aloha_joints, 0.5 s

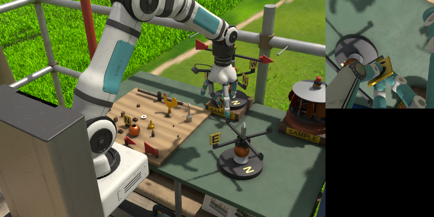R joints 13 27 98 -2 57 22, 595 -128 214, -3 -2 -100, 83 -56 -1, 2, tips 0 -7 146, 89 -29 145, 7 8 146, -6 8 147, -90 -29 145. Torso joints 652. Base. Camera -421 -590 901, 68 49 -54, 56 -83 -5
[0.226, 0.471, 1.705, -0.032, 0.987, 0.389, 0.02, 0.000, -0.007, 0.146, 0.089, -0.029, 0.145, 0.007, 0.008, 0.146, -0.006, 0.008, 0.147, -0.090, -0.029, 0.145, 0.652, 0.000, 0.000, 0.000]

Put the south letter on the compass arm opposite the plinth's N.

[0.267, 0.535, 1.659, -0.042, 0.962, 0.392, 0.00, 0.000, 0.003, 0.141, 0.089, -0.029, 0.145, 0.003, 0.001, 0.142, 0.000, 0.000, 0.141, -0.089, -0.028, 0.145, 0.652, 0.000, 0.000, 0.000]
